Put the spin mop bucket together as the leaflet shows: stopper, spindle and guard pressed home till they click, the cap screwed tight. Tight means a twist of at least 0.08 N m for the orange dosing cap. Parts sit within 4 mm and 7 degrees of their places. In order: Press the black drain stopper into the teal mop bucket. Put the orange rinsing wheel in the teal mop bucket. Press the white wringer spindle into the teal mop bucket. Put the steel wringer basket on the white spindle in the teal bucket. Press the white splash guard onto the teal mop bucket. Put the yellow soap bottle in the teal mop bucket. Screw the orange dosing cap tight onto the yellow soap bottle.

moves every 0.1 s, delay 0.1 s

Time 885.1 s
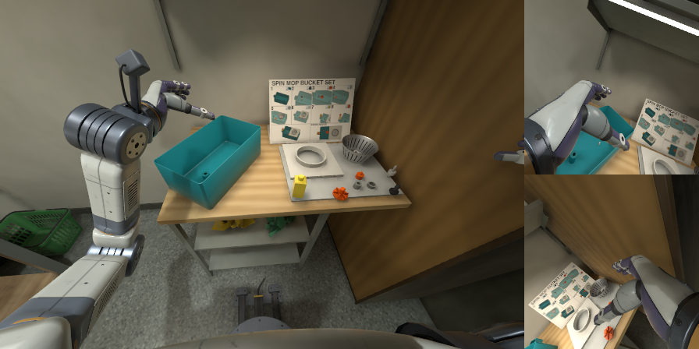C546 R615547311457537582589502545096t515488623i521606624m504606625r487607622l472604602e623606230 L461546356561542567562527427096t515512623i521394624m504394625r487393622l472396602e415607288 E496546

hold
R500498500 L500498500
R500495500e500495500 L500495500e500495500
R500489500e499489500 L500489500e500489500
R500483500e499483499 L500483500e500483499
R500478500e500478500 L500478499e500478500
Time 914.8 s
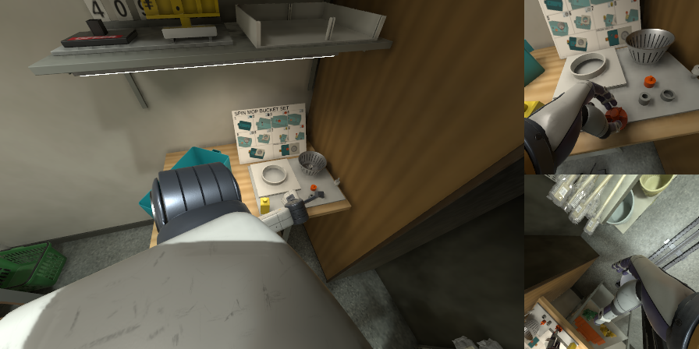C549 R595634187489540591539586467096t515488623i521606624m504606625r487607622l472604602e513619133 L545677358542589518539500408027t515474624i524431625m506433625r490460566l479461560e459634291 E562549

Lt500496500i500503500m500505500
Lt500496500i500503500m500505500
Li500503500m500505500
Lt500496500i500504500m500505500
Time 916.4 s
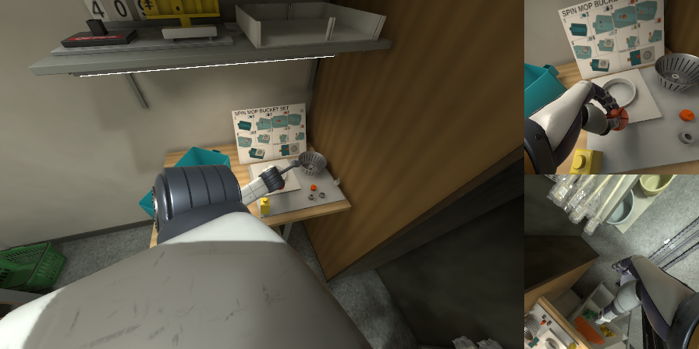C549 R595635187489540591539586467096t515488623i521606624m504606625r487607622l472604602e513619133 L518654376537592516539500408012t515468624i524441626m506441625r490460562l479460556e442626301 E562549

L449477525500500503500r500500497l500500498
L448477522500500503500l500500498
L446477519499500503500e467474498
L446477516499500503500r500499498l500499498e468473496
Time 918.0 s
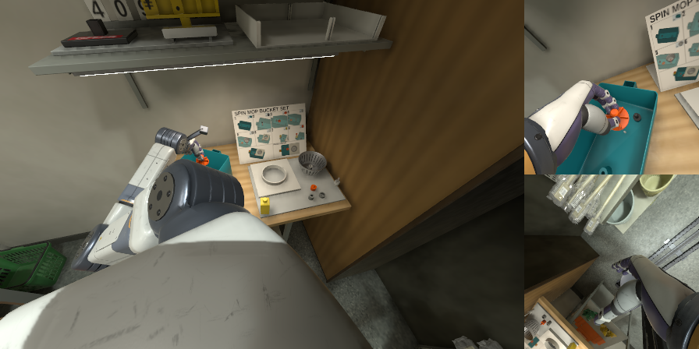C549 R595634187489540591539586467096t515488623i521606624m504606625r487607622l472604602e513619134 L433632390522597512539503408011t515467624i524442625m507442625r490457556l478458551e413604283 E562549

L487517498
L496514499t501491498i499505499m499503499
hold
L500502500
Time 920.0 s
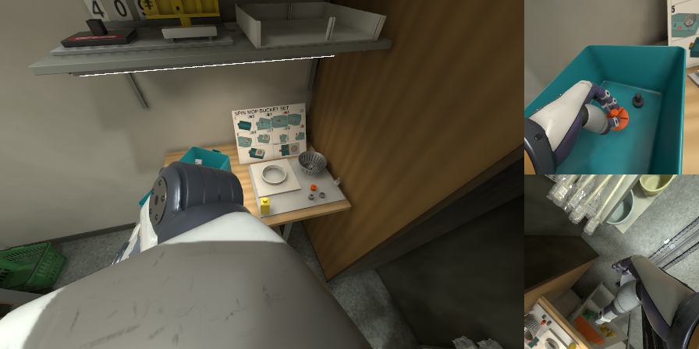C549 R595634187489540591539586467096t515488623i521606624m504606625r487607622l472604602e513619133 L427669389534593514539500408011t514467625i524442626m506442625r490457556l478458551e424616277 E562549

hold
L500500500
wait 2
L500501500
L500503501500500499500
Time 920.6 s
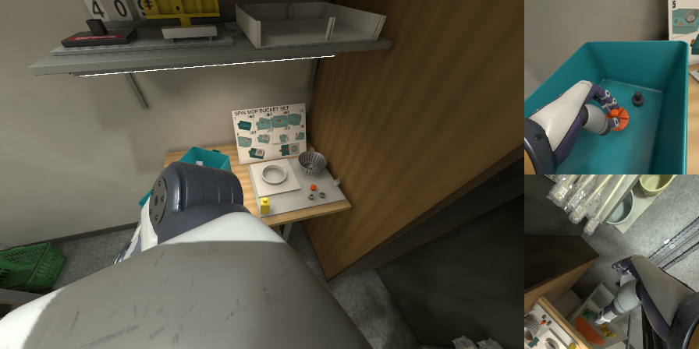C549 R595634187489540591539586467096t515488623i521606624m504606625r487607622l472604602e513619133 L427671389534593515539500408011t514468624i524442626m506442625r490457556l478458551e425617278 E562549

L500505501500500498500
L500506500
L500506500
L500506500
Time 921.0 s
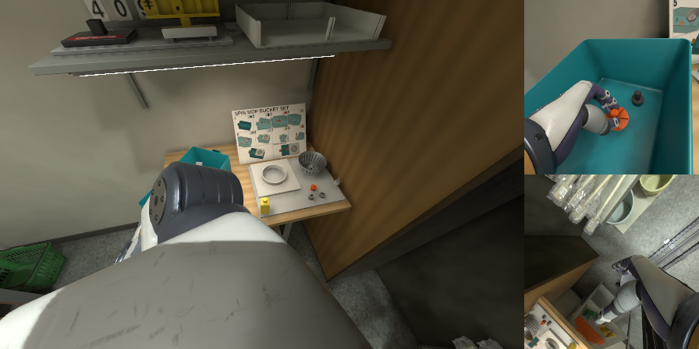C549 R595634187489540591539586467096t515488623i521606624m504606625r487607622l472604602e513619133 L427673389535592515539500408011t514468624i524442626m506442625r490457556l478458551e425617278 E562549

L500506500
L500506500
L500506500
L500506500
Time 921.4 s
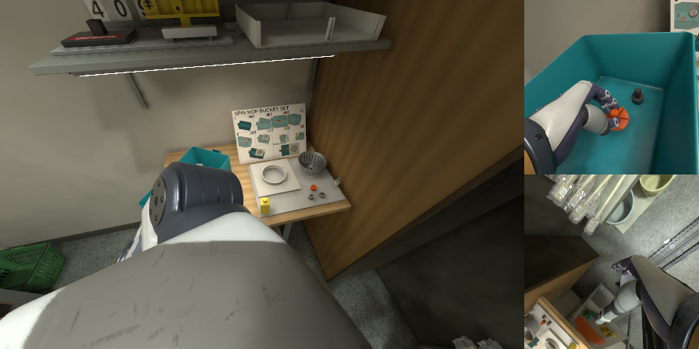C549 R595634187489540591539586467096t515488623i521606624m504606625r487607622l472604602e513619133 L427675389535592515539500408011t514468624i524442626m506442625r490457556l478458551e425617278 E562549

L500506500
L500506500
L500506500
L500506500
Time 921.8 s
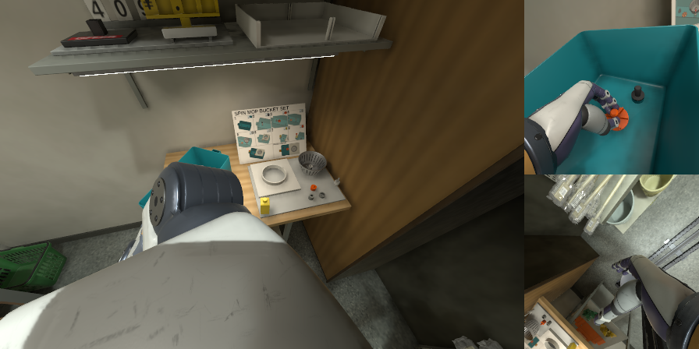C549 R595634187489540591539586467096t515488623i521606624m504606625r487607622l472604602e513619133 L427678389535592514539499408011t514468624i524442626m506442625r490457556l478458551e426618279 E562549

L500504500
L500500500t502489497
Lt502488497i498506498
hold
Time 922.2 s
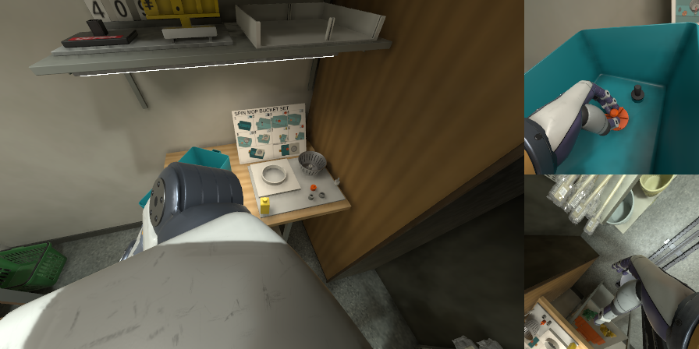C549 R595634187489540591539586467096t515488623i521606624m504606625r487607622l472604602e513619134 L427678390535592515539500408011t514468624i524442625m506442625r490457556l478458551e426618279 E562549

hold
hold
hold
L500500500t501493498i499504498m500503499
L500499500t500498500i500501500m500501500
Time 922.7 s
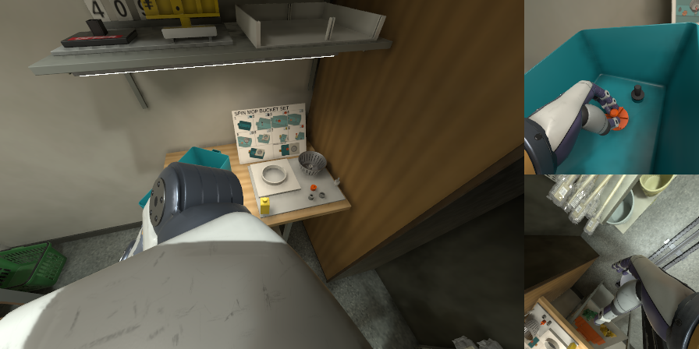C549 R595634187489540591539586467096t515488623i521606624m504606625r487607622l472604602e513619133 L427678389535592515539500408011t514468624i523442626m506442625r490457556l478458551e426618279 E562549

Lt500502500i500499500m500498500
L499496500t500504500i500497500m500496500
L500487500t500506500i500492500m500493500r500501501l500500501
L500476500t501513499i500484499m500486500r500502503l501502503
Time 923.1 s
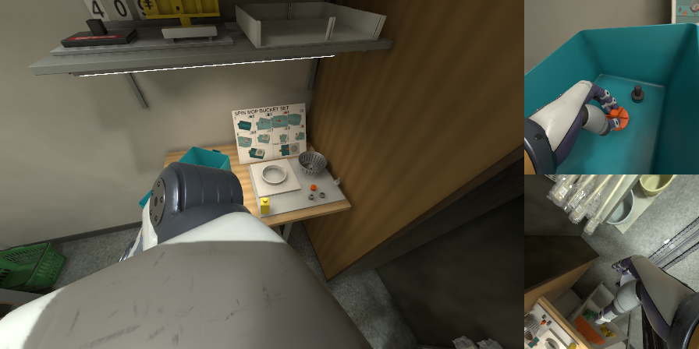C549 R595634187489540591539586467096t515488623i521606624m504606625r487607622l472604602e513619133 L427678389535592514539499408014t514470625i524441626m506441625r490457556l478458551e426618279 E562549

L500464500t501509500i500487500r500501503l500501503
L500454500i500493500r500502506l501502505
L502446500r500500504l500501503
L508443501r500501503
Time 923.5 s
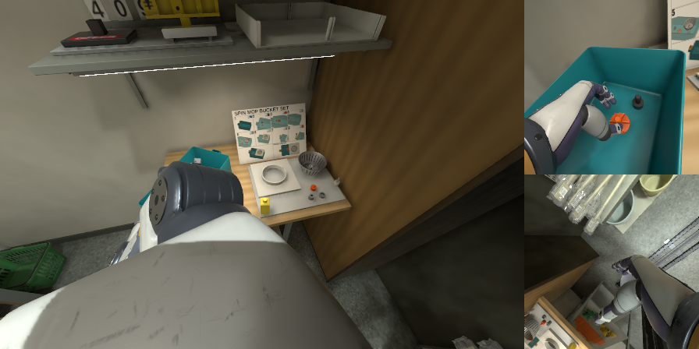C549 R595634187489540591539586467096t515488623i521606624m504606625r487607622l472604602e513619133 L427665389535593515539500408040t515481624i523426625m506427625r490459560l478460555e423615277 E562549

L520446503502501500500r500500502l500500502
L532454504504502500500r500500502l501501502
L545467506506503499500r500500502l501500502
L553480507507504499500r500500502l501500502
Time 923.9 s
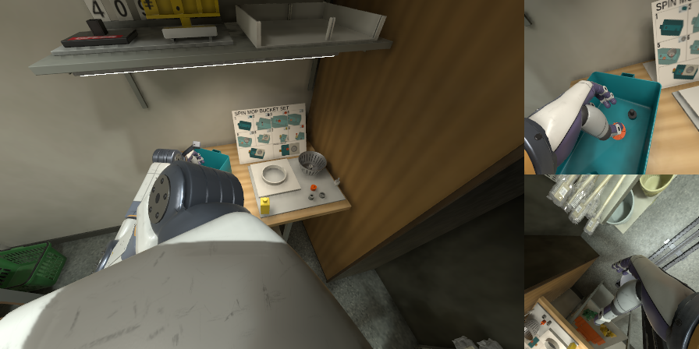C549 R595634187489540591539586467096t515488623i521606624m504606625r487607622l472604602e513619133 L434644390535592517538502408040t515481625i523426625m506426625r490459564l478461558e419612277 E562549

L558490508507504499500l500500501
L560493508508504499500
L560494507508504499500
L560495505508504500500
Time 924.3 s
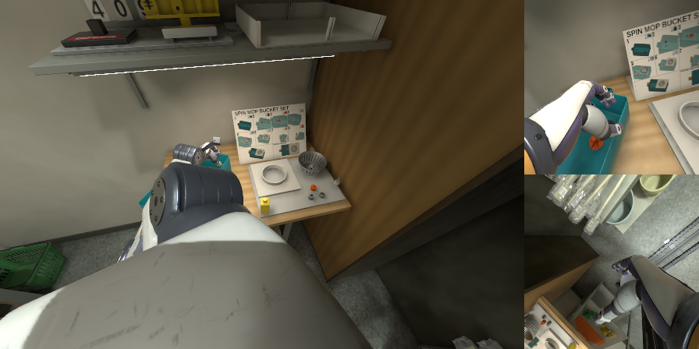C549 R595634187489540591539586467096t515488623i521606624m504606625r487607622l472604602e513619133 L455638393537590524534511407040t515481625i523426625m506426625r490459566l479461559e427619280 E562549

L561495504507504500500
L560496502507504499500e529517508
L560496500504504499500e517509514
L560497499501504498500e516507518
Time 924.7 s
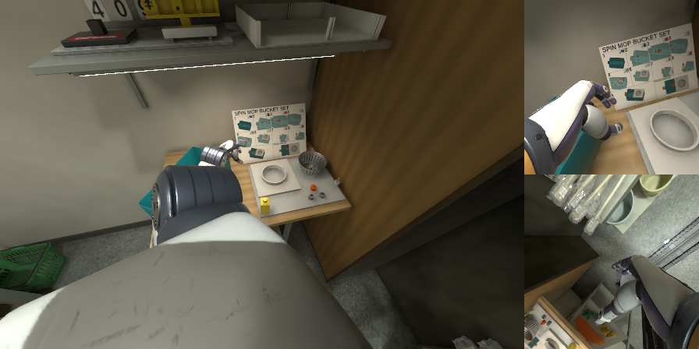C549 R595634187489540591539586467096t515488623i521606624m504606625r487607622l472604602e513619133 L479636395539587531529520406040t515481625i523426625m506426625r490459566l479461559e439627284 E562549

L559498498498504498500e522509521
L559499496497504498500
L559500494497504498500
L559501493497504498500
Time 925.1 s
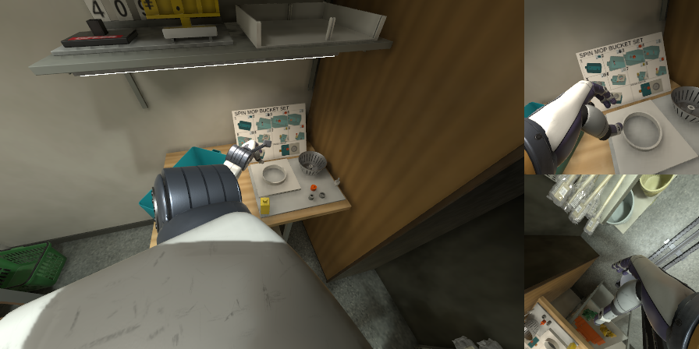C549 R596634187489540591539586467096t515488623i521606624m504606625r487607622l472604602e513619133 L499635394542586529525519405040t515481625i523426625m506426625r490459566l479461559e448630291 E562549

L559504493497504498500
L559506494497504498500e534506513
L559510495497504499500e529503516
L559513496497504500500e525500521
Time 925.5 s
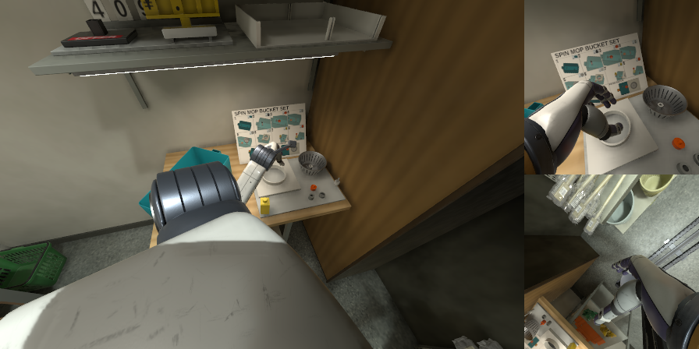C549 R595634187489540591539586467096t515488623i521606624m504606625r487607622l472604602e513619133 L525636391546586523520515403040t515481625i523426625m506426625r490459566l479461559e462634296 E562549

L558516497496504501500e529500520
L557518499496504501500e535500516
L556520500496504501500e540499513
L556522500496504502500e541497511
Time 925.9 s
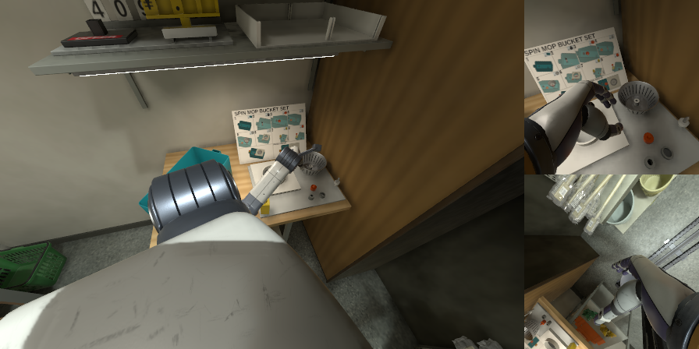C549 R595634187489540591539586467096t515488623i521606624m504606625r487607622l472604602e513619133 L548642390546587516515510402040t515481625i523426625m506426625r490459566l479461559e474634303 E562549

L556523500496503502500e535494517
L555524500496503502500e531491521
L550523502497503502500e530490519
L545521501497503501500
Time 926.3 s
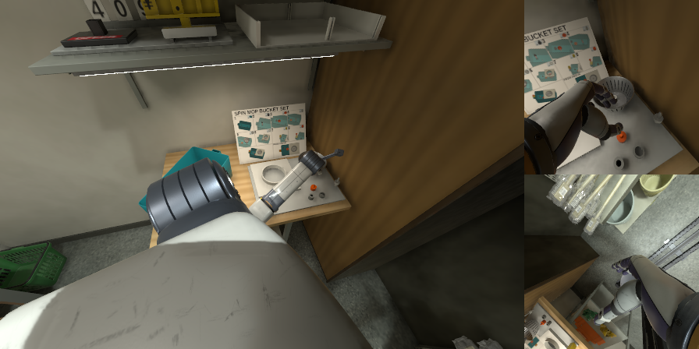C549 R595634187489540591539586467096t515488623i521606624m504606625r487607622l472604602e513619133 L570651389544589509510505401040t515481625i523426625m506426625r490459566l479461559e488632310 E562549

L538517501497502501500
L534515499497502501500
L526511500e517491511
L519508500499501500500e507492514
